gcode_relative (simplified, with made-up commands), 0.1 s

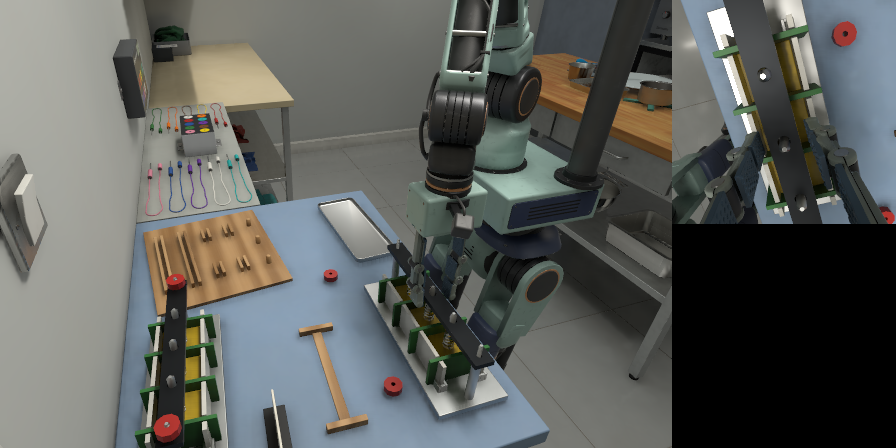R 297 272 113, 0 2 -100, 100 1 0, 44. Base. Camera 615 760 586, -25 -81 -53, -96 30 1

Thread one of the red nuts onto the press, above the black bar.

G91 G1 X4.3 Y-8.3 Z10.7 A0.0 B0.0 C0.5 S46.3
